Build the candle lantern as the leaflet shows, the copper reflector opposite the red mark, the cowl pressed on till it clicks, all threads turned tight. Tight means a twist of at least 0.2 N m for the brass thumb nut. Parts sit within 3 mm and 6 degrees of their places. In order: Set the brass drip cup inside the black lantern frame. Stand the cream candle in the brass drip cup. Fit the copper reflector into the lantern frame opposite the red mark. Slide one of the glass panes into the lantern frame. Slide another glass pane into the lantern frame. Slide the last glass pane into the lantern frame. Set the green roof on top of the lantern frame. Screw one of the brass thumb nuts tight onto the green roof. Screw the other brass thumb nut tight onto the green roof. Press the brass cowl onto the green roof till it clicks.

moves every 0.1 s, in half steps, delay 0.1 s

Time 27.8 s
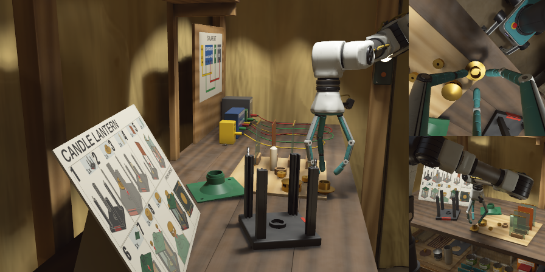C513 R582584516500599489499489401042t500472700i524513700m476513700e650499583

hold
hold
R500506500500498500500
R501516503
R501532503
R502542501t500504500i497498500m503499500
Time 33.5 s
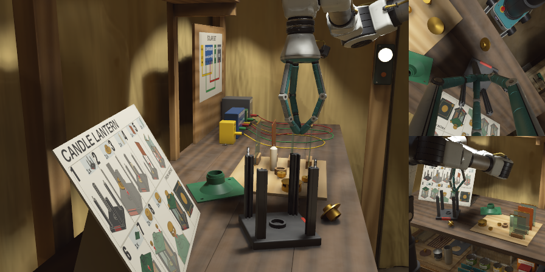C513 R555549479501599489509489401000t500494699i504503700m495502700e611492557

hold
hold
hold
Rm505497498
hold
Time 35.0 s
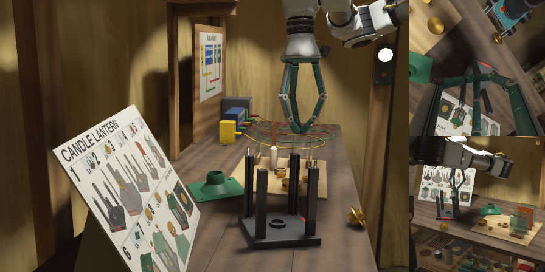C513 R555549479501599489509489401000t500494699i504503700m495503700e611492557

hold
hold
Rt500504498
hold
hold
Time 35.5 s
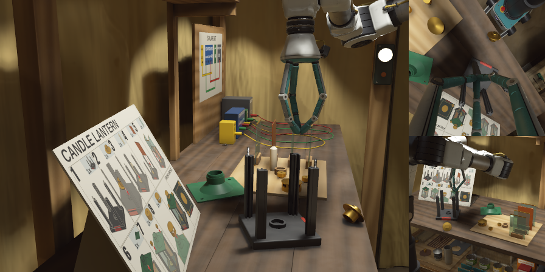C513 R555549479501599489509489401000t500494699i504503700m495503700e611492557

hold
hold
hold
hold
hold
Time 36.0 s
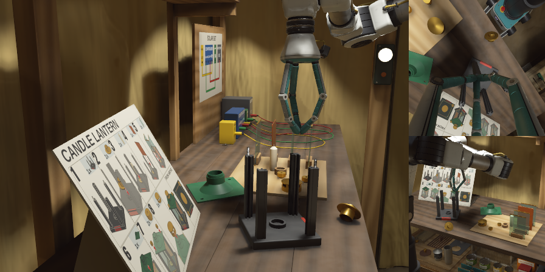C513 R555549479501599489509489401000t500494699i504503700m495503700e611492557

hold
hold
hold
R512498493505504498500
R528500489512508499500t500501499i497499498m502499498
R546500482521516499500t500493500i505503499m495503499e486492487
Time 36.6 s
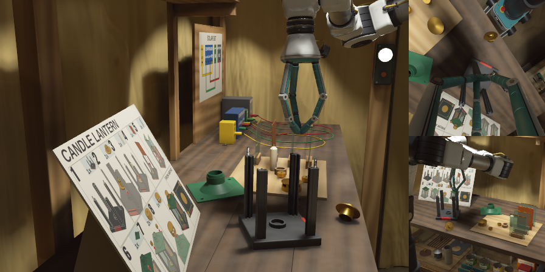C513 R555549479502599490508490401000t500494699i504503700m495503700e611492557

R564500477528522498500t500488500i512507500m489506500e475470483
R575502474532526498500t500488501i512507501m489506501e462446477
R577506473535528497500m493504501e455434470
R575514474537528498500t500498500m498501500e451438454
R568522473536528499500e451448441
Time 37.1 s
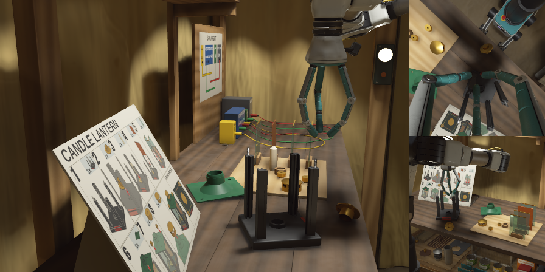C513 R568550476502600509492509401025t500481699i516510700m483509700e605485552

R558538472537528502500t500501500i499500500e451456430
R547552471536528504500i499499500m501500500e451458417
R533568472535526506500e453464404
R522580473532526507500e457470395
R512588475532524507500e465490388
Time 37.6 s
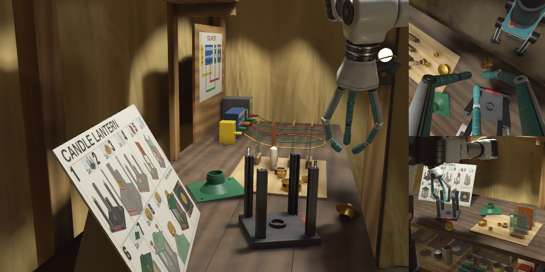C513 R580559473505593535472535411025t500481699i516509700m484509699e594475535

R508590475531522508500e477516391
R506590474529520509500
R507586477528518511500
R507570481523514509500
R504548487516510508500
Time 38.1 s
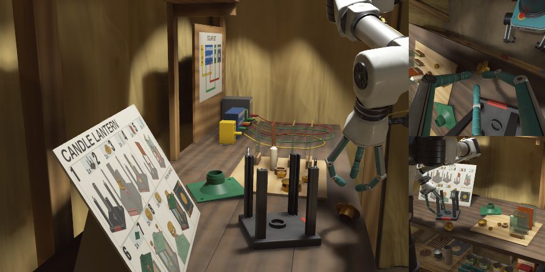C513 R582578469508583555455553428024t500481699i516509700m484509699e589479511

R504526491
hold
hold
R501498498500500500500
R501498498
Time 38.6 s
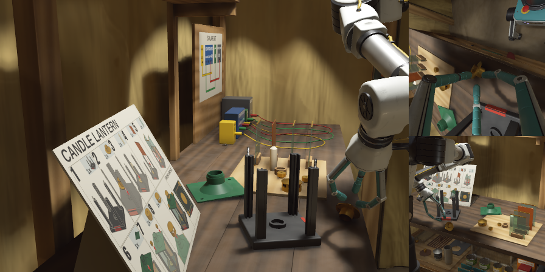C513 R583584467508579561450556434024t500481699i516509700m484509699e590485504

hold
R503500499
R502508505
R503518512503502499500
R504526520
R506530520
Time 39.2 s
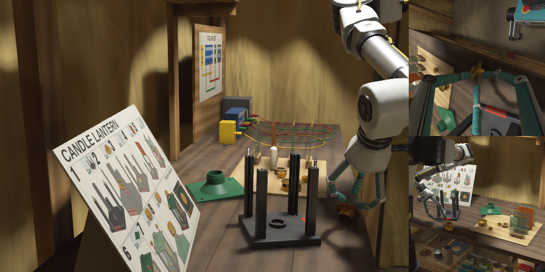C513 R583586469508579561450556434024t500481699i516509700m484509699e590485504

R506530520
R505526518
R504516511
hold
hold
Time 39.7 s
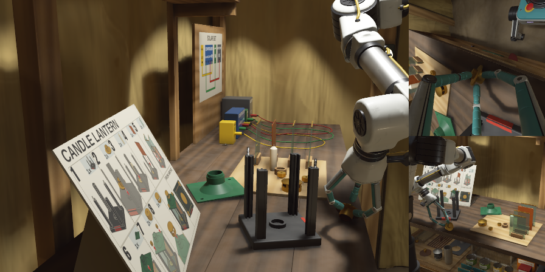C513 R583592473509578562450557435024t500481699i516509700m484509699e591489507

R501498498t500503500i497498500m502499500
Rt500505500i495497500m504498500
Rt500505500i495497500m504498500
Rt500505500i495497500m504498500
Rt500505500i495497500m504498500
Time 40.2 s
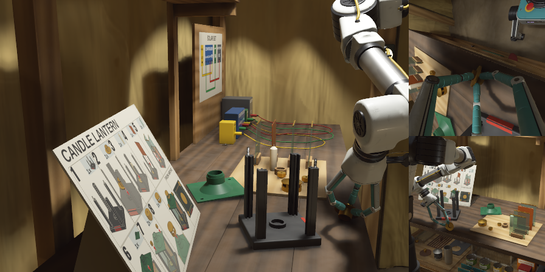C513 R583592473509578562450557435014t500487699i511506700m488507699e591489507

Rt500505500i495497500m504498500
Rt500505500i494497499m504497500
Rt500500499i499500499m504497500
Rt500499500m505497500
Rm505496500
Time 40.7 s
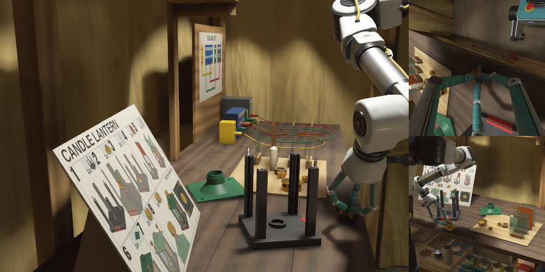C513 R583592473509578562450557435005t500490700i506505700m493505700e591489507

Rt500505499i494496498m505496497
Rt500513495i484490493m514491492
Rt500521491i475485487m523486486
Rt500522491i474484486m526484486
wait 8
R500488500
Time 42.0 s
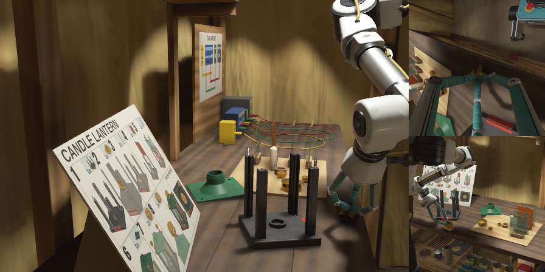C513 R583592473509578562450557435000t500492699i504503698m496503699e591489507

R498476504499500502500
R495468511497504512500
R494466517493510523500e494466541
R492472521491514533500
R492480521489516537500
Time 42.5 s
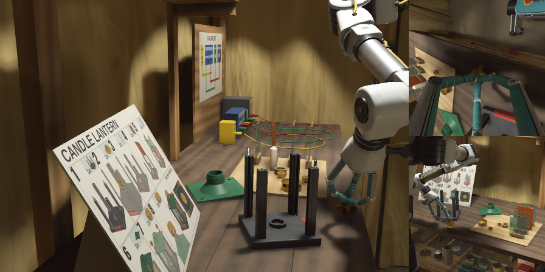C513 R582587475504581559443551435000t500492699i504503698m496503699e591485511

R493486519487516540500
R493490519486516540500
R495492520483518541500
R494494522484518539500
R494494522481518540500
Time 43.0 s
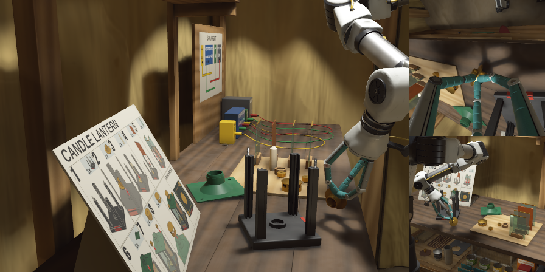C513 R579586480486585550424523439000t500492699i504503698m496503699e592482523

R493494519481518540500
R493496519479518539500
R493496519480516537500
R494498522480516537500
R495498520478516536500
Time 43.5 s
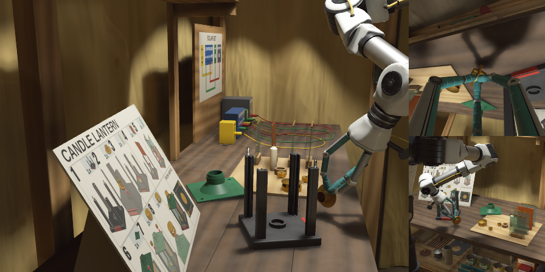C513 R575585484467585540414491449000t500492699i504503698m496503699e596483536

R495500520476518537500e531516555
R493500519474516536500e546534562
R493502519474516536500e559550568
R492504521473516534500e573564570
R492504521472516535500e585570572
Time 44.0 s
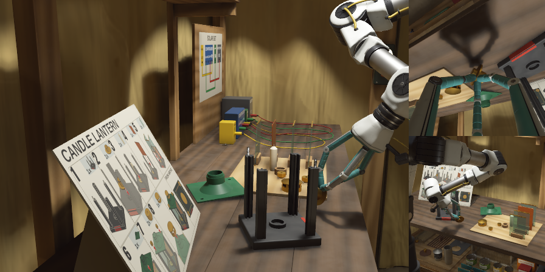C513 R573585488449581530415460465000t500492699i504503698m496503699e604490548

R492504521472514535500e595572570
R494504522472514535500e596564564
R494504522471514533500e597556557
R492506521468514534500e587540550
R491508523468512534500
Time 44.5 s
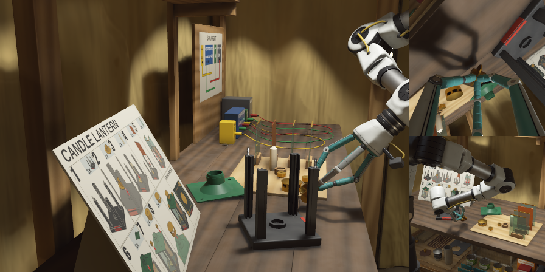C513 R569586492434572519425435487000t500492699i504503698m496503699e623504562

R491514520469510532500
R491520518471510528500
R495524511480506519500
R500524504489502510500
R503516499496500505500
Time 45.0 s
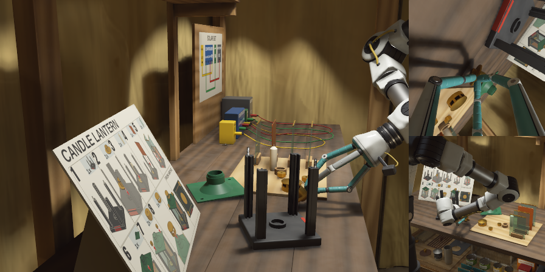C513 R567590496422561511439421507000t500492699i504503698m496503699e636510569

R501508498
hold
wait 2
R502498496
R502502496
R501504498
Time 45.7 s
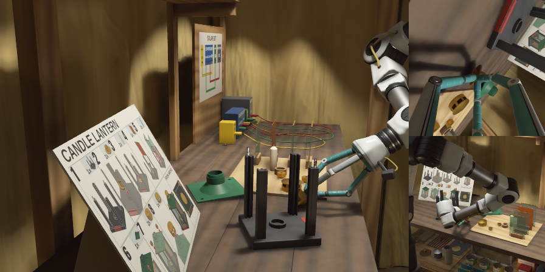C513 R567592496421560510440420508000t500492699i504503698m496503699e637511568

R503504499
R503504499
R503504499
hold
R501500498
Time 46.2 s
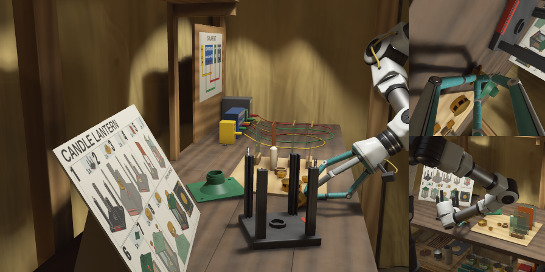C513 R567593496421560510440420508000t500492699i504503698m496503699e638511568

hold
hold
hold
Rt500515494i481488491m519488490
Rt500505498i493496497m507496497
Rt500499500i501500500m499500500
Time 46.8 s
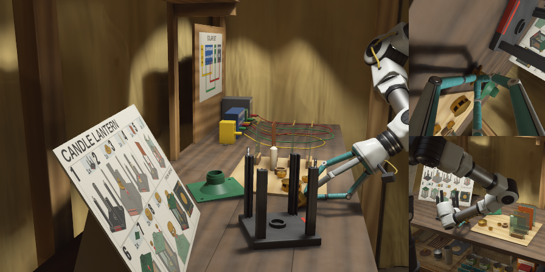C513 R567593496421560510440420508000t500492699i504503698m496503699e638512568

Rt500499500i501501500m499501500
Rt500499500i501501500m499501500
Rt500499500i502501500m499501500
Rt500495500i506503500m494503500
Rt500491500i509504500m491504500
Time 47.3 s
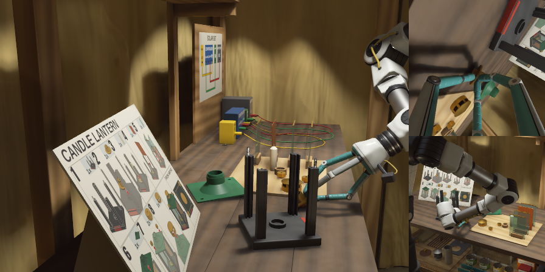C513 R567593496421560510440420508006t500488699i506505699m494505699e638512568

R502498496t500491500m492504500
hold
R504498497t500499500i502501501e496494503
R511492496t500502500
R520482496t500497500i505503500m495502500
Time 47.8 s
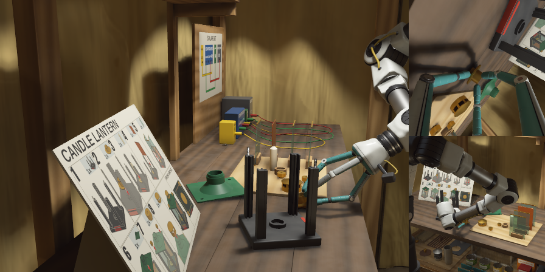C513 R567594496421560510440420508026t500478699i515509699m485509699e638511568

R527472495504496495500t500493500i508504500m492504500
R527466495510490487500
R515466496517484479500t500497500i504502500
R504470497521480475500t500501500
R494476499523476471500t500501500e481456517
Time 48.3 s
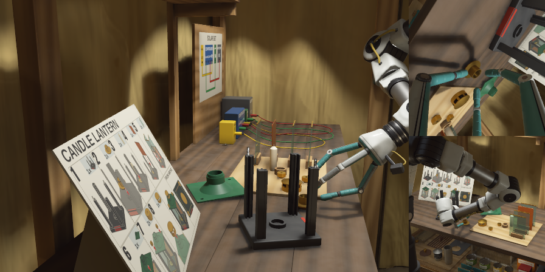C513 R571589495424564510435424501042t500472699i523513700m477513699e637508570

R489478499524474469500e482458516
R485480499524472469500
R483478499521470470500
R483480499519468469500
R485480499517468468500
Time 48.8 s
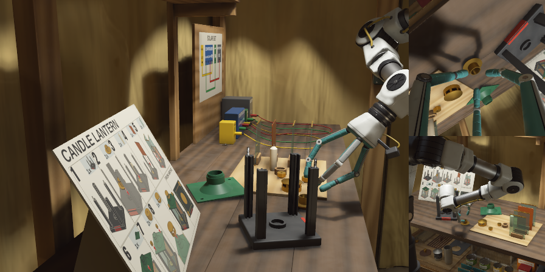C513 R570585496438578508423441475042t500473699i524513699m477513699e631499573

R484480501517468468500
R484482501516468470500
R484482501515466469500e461428497
R485484499512466470500e463430494
R483486499512466470500e464432492
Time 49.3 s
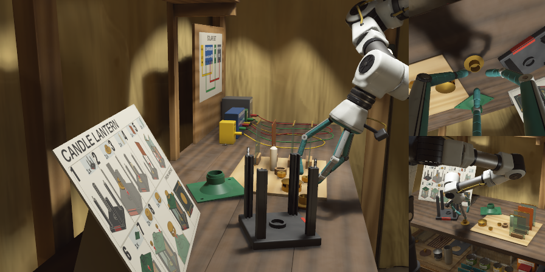C513 R567582496456589506422464449042t500473699i524513699m477513699e623485573

R483488499509464471500e468436489
R482490500509464471500
R484492501508464470500
R484492501505464471500
R482494500505462471500
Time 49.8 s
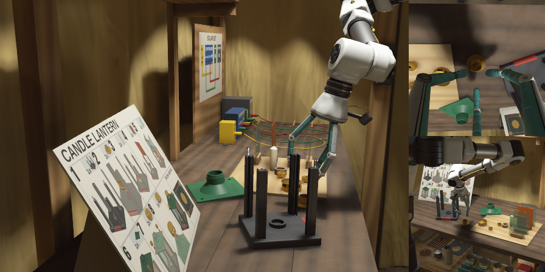C513 R564581497475597503433485427042t500473699i524513699m477513699e615471569

R482494500502462472500
R482496500502462472500
R482498500500462471500
R485500499498462472500
R484500501496462471500
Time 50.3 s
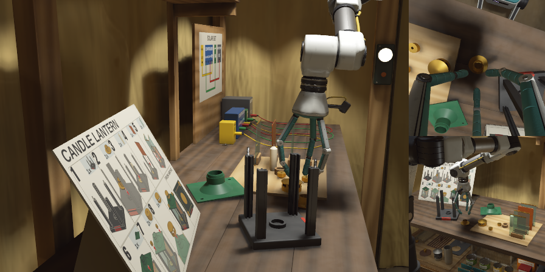C513 R562581497495600501455499411042t500473699i524513699m477513699e608463563

R484502501495462473500
R482504500493462472500
R483506499491462473500
R485506499491462473500
R484506501488462474500e476522458
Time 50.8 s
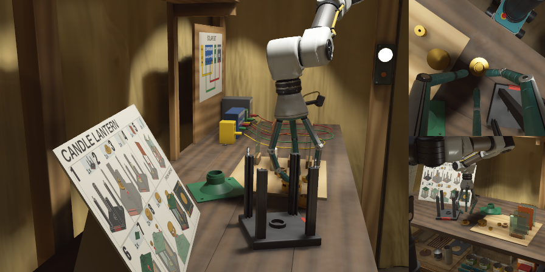C513 R559582497516599498482501402042t500473699i524513699m477513699e603463555

R485508499488462474500e473530450
R482508500485462475500
R485510499485464475500
R484510501483464476500
R484510501481464475500
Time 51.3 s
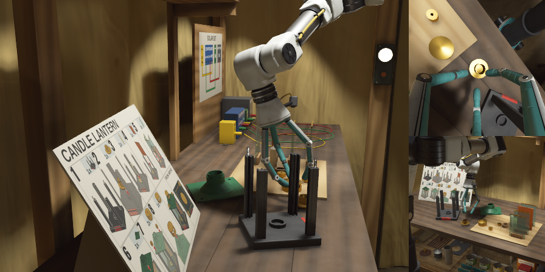C513 R556584498536593496510492401042t500473699i524513699m477513699e597470545

R485510499480466477500
R487508498483472481500
R492506498485478484500
hold
hold
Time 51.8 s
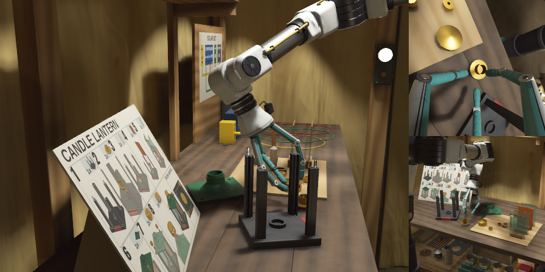C513 R554586498552585493529475408042t500473699i524513699m477513699e593481530

R503498499500498500500
hold
hold
R505498498503502508500
R514496498503504517500
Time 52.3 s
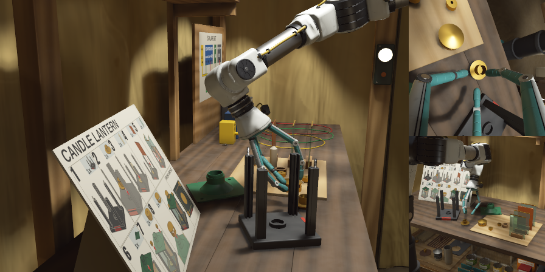C513 R554586498554584493531473409042t500473699i524513699m477513699e593482528

R525494499502506528500e525452596
R535494497501508536500e536444610
R540494495500510542500
R544494492499510544500
R544494492499510544500
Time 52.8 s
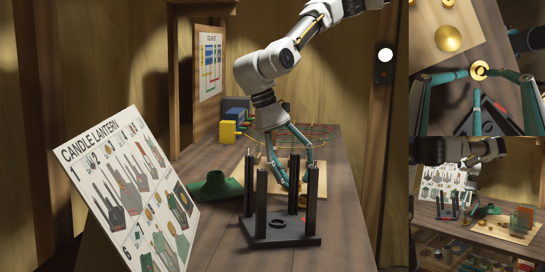C513 R558586498532594493532482407042t500473699i524513699m477513699e599472547

R542496491498510541500
R536496490497508534500
R529496490496506527500e536486546
R517496493497504516500e521494526
R510498494498502508500
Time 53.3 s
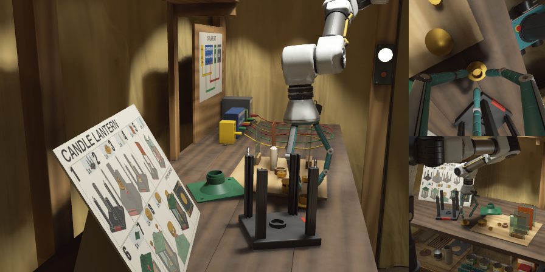C513 R564586497505599490530489405042t500473699i524513699m477513699e609467564

hold
hold
hold
R501506498
R500516500
R501530498
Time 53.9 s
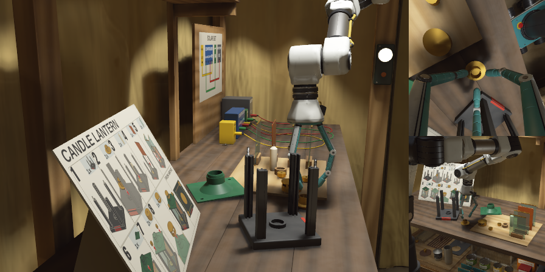C513 R564586496503599490530489405042t500473699i524513699m477513699e610466565

R501540498t500503500i498499500m502499500
R501540498t500505500i496498500m504498500
R501530498t500505500i496498500
R503516499t500505500i496498500m504498500
Rt500505500i496498500m504498500
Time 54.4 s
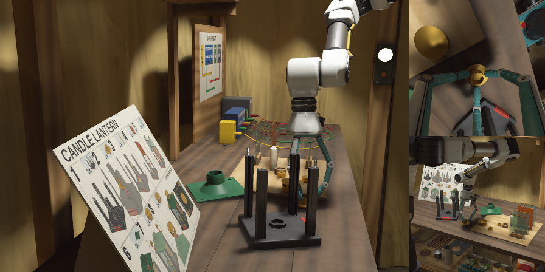C513 R564594496503599490530489405034t500477699i520512699m480512699e610471563

Rt500505500i496498500m504498500
Rt500505500i501500500m504498500
Rt500503499i495497499m505497499
Rt500510496i485491495m514492495
Rt500513495i480488493m517490493
Ri482489493
Ri482490493
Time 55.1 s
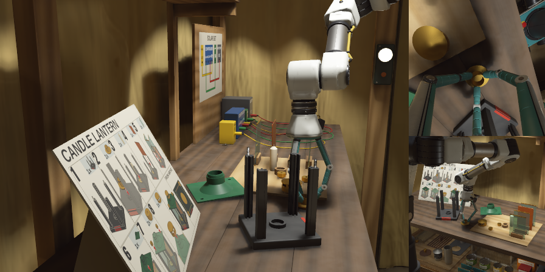C513 R564595497503599490530489405024t500484699i517510699m484509699e610472564

Rt500511496i482491493
R502486496
R502470496
R500446496
R496426494e502456510
R493402486500502500500t500512497i481490493m519491493e502442510
